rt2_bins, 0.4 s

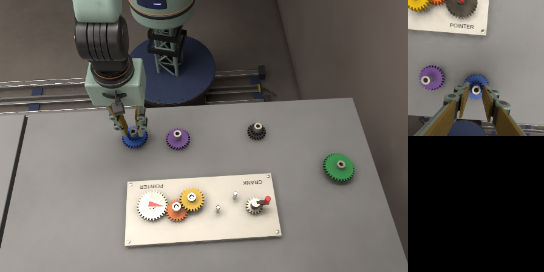R 764 142 60, 0 -1 -100, 21 -98 1, 33. Base. Camera 1216 437 900, -48 -10 -87, -21 98 1

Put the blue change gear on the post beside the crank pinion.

0 128 128 123 128 128 128 208 128 128 128
